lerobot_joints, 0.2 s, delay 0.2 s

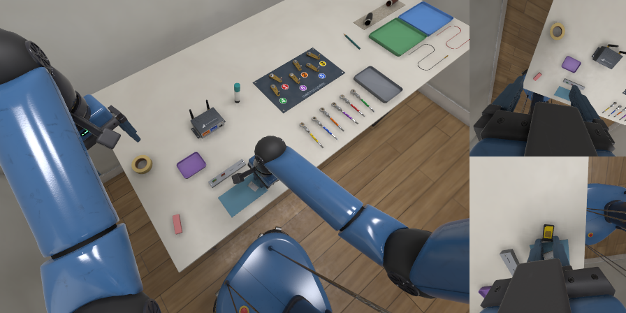R joints 9 -11 93 0 -82 95, 355 -257 816, 1 0 -100, -97 23 -1, 22. L joints -24 40 75 0 -114 24, 595 -17 1100, 0 0 -100, 0 -100 0, 94. Torso joints 818. Base. Camera 274 -39 1491, 28 -31 -91, -77 -64 -1
{"right_j1.pos": 8.5, "right_j2.pos": -11.1, "right_j3.pos": 93.3, "right_j4.pos": 0.0, "right_j5.pos": -81.9, "right_j6.pos": 95.0, "right_grip.pos": 24, "left_j1.pos": -24.4, "left_j2.pos": 39.7, "left_j3.pos": 74.7, "left_j4.pos": 0.0, "left_j5.pos": -114.4, "left_j6.pos": 24.4, "left_grip.pos": 100, "t1.pos": 817.8, "forward.pos": 0.0, "left.pos": 0.0, "turn_left.pos": 0.0}

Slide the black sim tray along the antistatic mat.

{"right_j1.pos": 12.9, "right_j2.pos": -10.7, "right_j3.pos": 93.1, "right_j4.pos": 0.1, "right_j5.pos": -82.0, "right_j6.pos": 90.7, "right_grip.pos": 20, "left_j1.pos": -24.4, "left_j2.pos": 39.7, "left_j3.pos": 74.6, "left_j4.pos": 0.0, "left_j5.pos": -114.4, "left_j6.pos": 24.4, "left_grip.pos": 100, "t1.pos": 817.9, "forward.pos": -0.1, "left.pos": 0.0, "turn_left.pos": 0.0}
